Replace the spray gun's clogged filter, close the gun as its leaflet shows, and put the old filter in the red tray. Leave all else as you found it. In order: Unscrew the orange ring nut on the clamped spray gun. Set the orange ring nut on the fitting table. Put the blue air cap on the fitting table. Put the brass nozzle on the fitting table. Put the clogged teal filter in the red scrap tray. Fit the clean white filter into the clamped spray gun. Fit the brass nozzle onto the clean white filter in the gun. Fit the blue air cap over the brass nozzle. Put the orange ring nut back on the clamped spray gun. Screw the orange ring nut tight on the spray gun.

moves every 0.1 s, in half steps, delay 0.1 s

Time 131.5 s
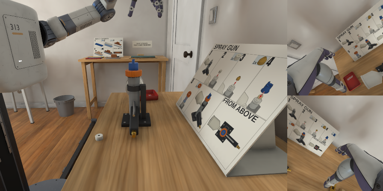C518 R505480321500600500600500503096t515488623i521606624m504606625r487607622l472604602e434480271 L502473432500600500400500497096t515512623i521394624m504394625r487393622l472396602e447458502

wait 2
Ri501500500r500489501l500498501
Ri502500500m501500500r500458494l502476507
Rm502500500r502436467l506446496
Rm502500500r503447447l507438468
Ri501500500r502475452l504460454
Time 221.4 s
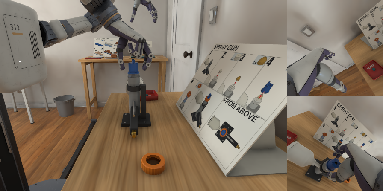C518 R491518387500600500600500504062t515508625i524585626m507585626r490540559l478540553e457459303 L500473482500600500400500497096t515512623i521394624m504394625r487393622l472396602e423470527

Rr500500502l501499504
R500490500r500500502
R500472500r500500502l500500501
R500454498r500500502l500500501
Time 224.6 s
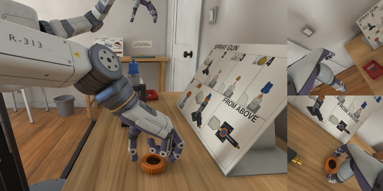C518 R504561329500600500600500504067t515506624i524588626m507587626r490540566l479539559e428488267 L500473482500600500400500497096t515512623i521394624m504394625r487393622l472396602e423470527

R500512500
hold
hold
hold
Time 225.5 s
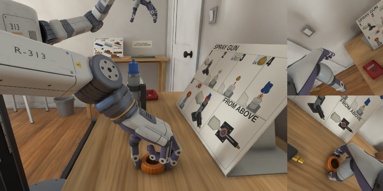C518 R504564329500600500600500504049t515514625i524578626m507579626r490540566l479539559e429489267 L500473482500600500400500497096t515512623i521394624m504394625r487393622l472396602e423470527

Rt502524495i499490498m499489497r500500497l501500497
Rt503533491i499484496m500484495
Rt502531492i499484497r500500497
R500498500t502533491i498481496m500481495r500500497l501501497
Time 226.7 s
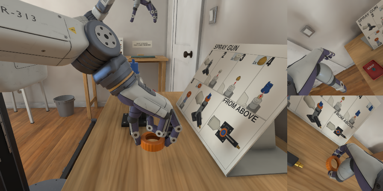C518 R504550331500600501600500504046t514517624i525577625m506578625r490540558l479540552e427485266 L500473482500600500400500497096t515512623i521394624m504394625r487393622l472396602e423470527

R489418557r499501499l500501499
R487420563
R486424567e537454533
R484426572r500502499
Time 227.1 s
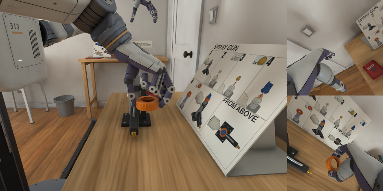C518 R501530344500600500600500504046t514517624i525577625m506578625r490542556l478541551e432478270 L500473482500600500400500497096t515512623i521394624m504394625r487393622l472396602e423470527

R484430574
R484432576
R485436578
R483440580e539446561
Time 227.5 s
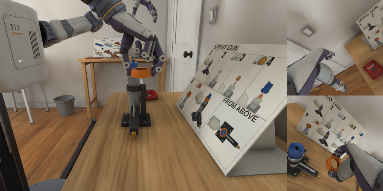C518 R497515360500600500600500504046t514517624i525577625m506578625r490543556l478542551e441468279 L500473482500600500400500497096t515512623i521394624m504394625r487393622l472396602e423470527

R481442584e536442567
R481448584
R483458580
R488476567
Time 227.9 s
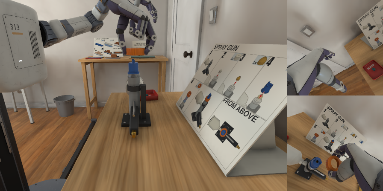C518 R493503378500600500600500504046t514517624i525577625m506578625r490543556l478542551e449457293 L500473482500600500400500497096t515512623i521394624m504394625r487393622l472396602e423470527

R490500549
R494518527
R497528510
R498526502
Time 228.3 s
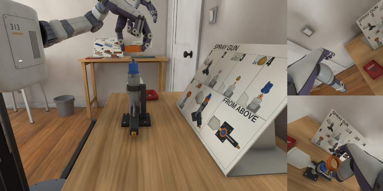C518 R491503387500600500600500504046t514517624i525577625m506578625r490543556l478542551e453453303 L500473482500600500400500497096t515512623i521394624m504394625r487393622l472396602e423470527

R500512500500500500500
hold
hold
R500512500
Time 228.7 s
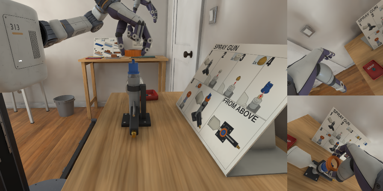C518 R491506387500600500600500503046t514517624i525577625m506578625r490543556l478542551e454455303 L500473482500600500400500497096t515512623i521394624m504394625r487393622l472396602e423470527

R500524500
R500530502e504506504
R500526502
R500522500
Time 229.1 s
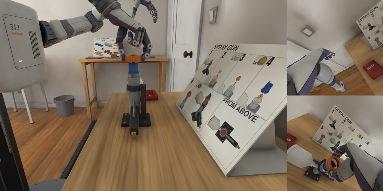C518 R491511387500600500600500503046t514517624i525577625m506578625r490543556l478542551e455456303 L500473482500600500400500497096t515512623i521394624m504394625r487393622l472396602e423470527

R500522500
R500524500
R500526500
R500524498
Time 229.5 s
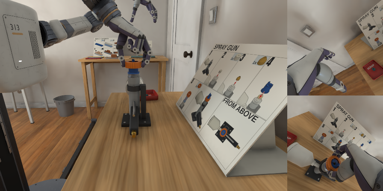C518 R491516387500600500600500504046t514517624i525577625m506578625r490543556l478542551e456458304 L500473482500600500400500497096t515512623i521394624m504394625r487393622l472396602e423470527

R500524498
R500522498
R500518498t504534490i497482496
R502508500
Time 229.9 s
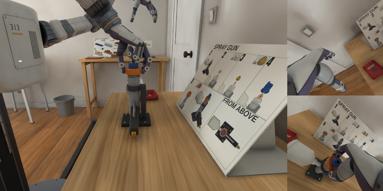C518 R491521387500600500600500504046t515517624i525577625m506578625r490543556l478542551e457461303 L500473482500600500400500497096t515512623i521394624m504394625r487393622l472396602e423470527

hold
hold
hold
R502506500500542500500e514482541
R502506498500584502500
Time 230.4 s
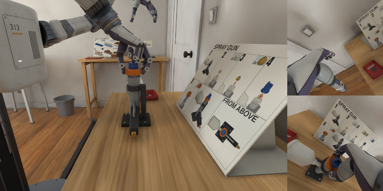C518 R491521387500600500600500504046t515516624i524577625m506577625r490543556l478542551e458461303 L500473482500600500400500497096t515512623i521394624m504394625r487393622l472396602e423470527

R500506500498600502500
R500506500498600502500e520472595
R500506498498600500500e501444600
R500504498498602500500e500458592
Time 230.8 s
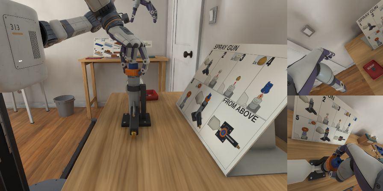C518 R491521387500600501581501442046t515516624i524576625m506577625r490543556l478542551e462456321 L500473482500600500400500497096t515512623i521394624m504394625r487393622l472396602e423470527

R500506500498602500500e501478580
R500506500500594502500e500488564
R500504500500560500500
R498504500500524500500
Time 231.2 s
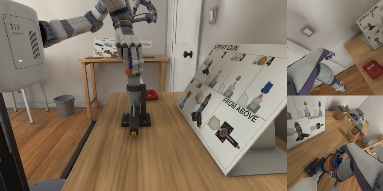C518 R491521387500600500531500405046t515516624i524576625m506577625r490543556l478542551e462449337 L500473482500600500400500497096t515512623i521394624m504394625r487393622l472396602e423470527

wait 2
Rt501527494i498487498m500487497
Rt500509499i499496500m500495499
Rt500499500i500501500m500501500
Rt500497500i500503500m500503500
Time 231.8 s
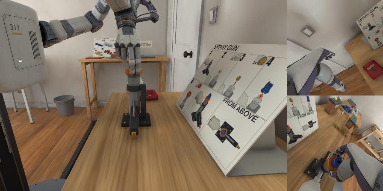C518 R491521387501600500513500401047t515516624i524577625m506577625r490543556l478542551e462449339 L500473482500600500400500497096t515512623i521394624m504394625r487393622l472396602e423470527

Rt500495500i500505500m500505500
Rt500494500i500507500m500507500r500498504l500499503
R500500500t500496500i500504500m500504500
Rt500499500i500501500m500501500r500498507l501498506
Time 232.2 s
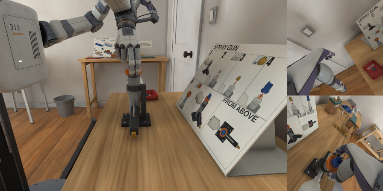C518 R491522387500600500513500401057t515511624i524582625m506583625r490543556l478541551e462449339 L500473482500600500400500497096t515512623i521394624m504394625r487393622l472396602e423470527

R500500500500494500500t500501500m500498500r500500504l500499503
R502500500500458500500r500500503
R500500500500420500500t500501500m500499500r500500502l500500502
R498498498500402500500r500500502e483482441
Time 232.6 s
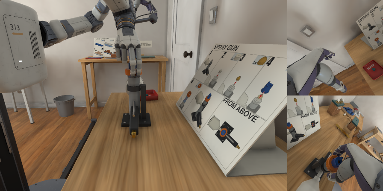C518 R491522387500600500525500403059t515510624i524583625m506583625r490541562l478540556e462449337 L500473482500600500400500497096t515512623i521394624m504394625r487393622l472396602e423470527

R500498498500398500500r500500502
R500498500500398500500r500500502l500500502
R500500500500400500500e478508412
R500500500500400500500r500499501
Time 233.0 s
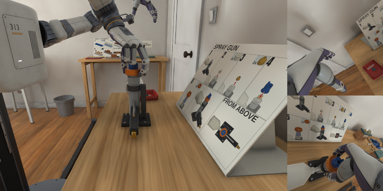C518 R491522387500600500584500446058t515510624i524583625m506583625r490541565l478539558e458447323 L500473482500600500400500497096t515512623i521394624m504394625r487393622l472396602e423470527

R500500500500398500500l501500501e471528400
R500500498500398500500
R500500498502400500500e470544412
R500500500502408502500
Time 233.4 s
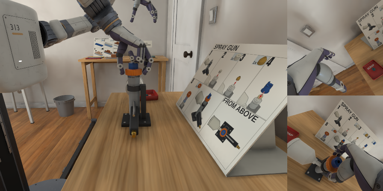C518 R491521387500600499598500518058t515510624i524583625m506583625r490540566l479539560e453453303 L500473482500600500400500497096t515512623i521394624m504394625r487393622l472396602e423470527

R502500500502414502500
R502500500500418500500
R502500500500420500500
R502500500502420500500e515572485
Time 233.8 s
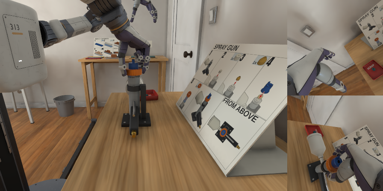C518 R491521387500600499567500574058t515510624i524583625m506583625r490540566l479539560e449462291 L500473482500600500400500497096t515512623i521394624m504394625r487393622l472396602e423470527

R502500498502418500500
R500502498500414500500
R500500500500408500500
R500500502500402500500
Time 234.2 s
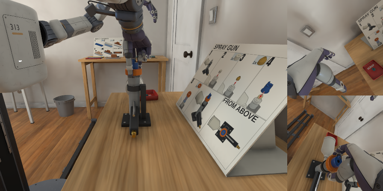C518 R491521387500600500521500598058t515510624i524583625m506583625r490540566l479539560e453475290 L500473482500600500400500497096t515512623i521394624m504394625r487393622l472396602e423470527

R500500502500398500500
R500500502500398500500e549520578
R500500500500398500500
R500500500498396498500e540498591
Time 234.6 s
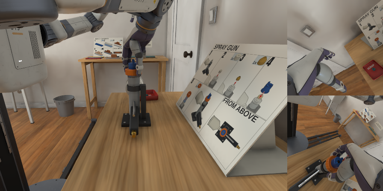C518 R491521387500600501451499587058t515510624i524583625m506583625r490540566l479539560e463483303 L500473482500600500400500497096t515512623i521394624m504394625r487393622l472396602e423470527

R500500502498396498500
R500498502498398498500e526482588
R500500500498422500500e514468565
hold
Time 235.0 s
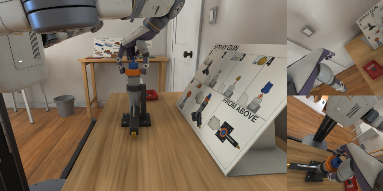C518 R491521387500600501404499529058t515510624i524583625m506583625r490540566l479539560e470482321 L500473482500600500400500497096t515512623i521394624m504394625r487393622l472396602e423470527

R502500498498492498500
hold
Rt500501500i500499500m500499500
Rt500512500i500488500m500488500
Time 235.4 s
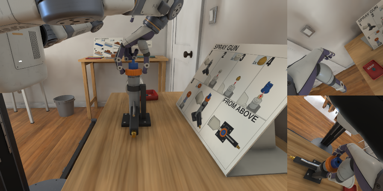C518 R491521387500600501400500505058t515510624i524583625m506583625r490540566l479539560e470479325 L500473482500600500400500497096t515512623i521394624m504394625r487393622l472396602e423470527

Rt500509500i499496500m500496500r500500499l500500499
Rt500504500i500496500m500496500r500500501l500499500
Rt500509499i499496499m500496499r500500499
Rt501522496i499488498m500489497r500500498l500500498
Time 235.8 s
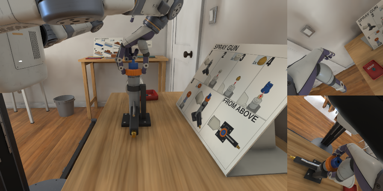C518 R491521387500600500400500505049t515514625i524579626m506578626r490540566l479539560e470479325 L500473482500600500400500497096t515512623i521394624m504394625r487393622l472396602e423470527

Rt503534491i498482497m499483495r500500497l501500497
R500500500500526500500t503534491m499483495r500500497
R500500500500566500500t504535490i498481496m499482495r500500497l501501497
R498500500500594500500m500482495r500500497e477500422
R498500498500602500500r500500497l500500498
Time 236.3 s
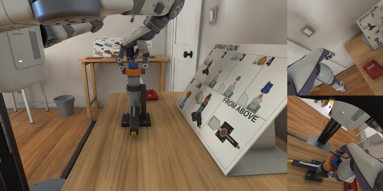C518 R491521387500600500404500527046t515516624i524577625m506577625r490540562l479539556e469480320 L500473482500600500400500497096t515512623i521394624m504394625r487393622l472396602e423470527

R500500500500602500500t503535490r500500497l500500498e460488411
R500500500502602500500
R500500500502602498500r500501497l500501498
R500500500500602500500e450468432
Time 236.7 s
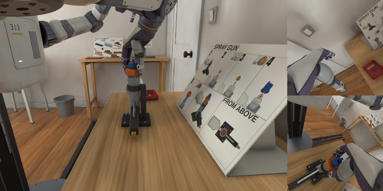C518 R491521387500600499448500586046t514516625i524577625m506577625r491540559l479540554e462478302 L500473482500600500400500497096t515512623i521394624m504394625r487393622l472396602e423470527

R500500500500598500500
R500500500502592500500t504535490r499501499l500501499e455438466
R500500500502586500500
R498500500500580500500
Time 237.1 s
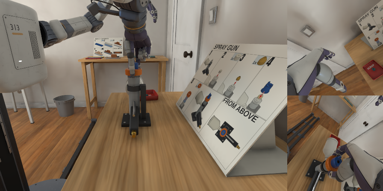C518 R491521387500600500517500599046t514516625i524577625m506577625r490541557l479541552e452469291 L500473482500600500400500497096t515512623i521394624m504394625r487393622l472396602e423470527

R500500500500578500500r500502499l500501499e477428516
R500500500500578500500
R498500500500578500500e501458530
R500500500500580500500e519488532
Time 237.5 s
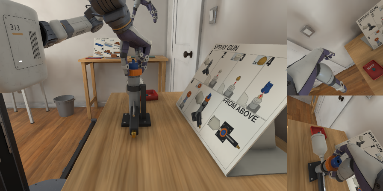C518 R491521387500600500568500573046t514516624i524577625m506577625r490543556l478542551e447454293 L500473482500600500400500497096t515512623i521394624m504394625r487393622l472396602e423470527

R500500500500590500500
R500500502498598500500
R500500502498602500500
R500500502500604500500e527464600
